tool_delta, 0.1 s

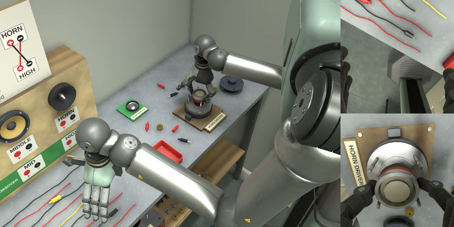R 128 903 968, 0 100 1, -76 0 65, 51, tips 0 -35 145, 23 89 140, 0 34 147, -23 85 142. L -160 800 477, 0 100 0, 25 0 97, 126, tips 0 76 145, 23 -74 147, 0 -74 147, -23 -74 147. Base. Camera 1001, 1 72 69, 100 -1 0

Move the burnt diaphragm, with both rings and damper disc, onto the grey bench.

R500500475500500500485t500507499i500498501m500490498r500503498 L500500500500500500500 B500500500
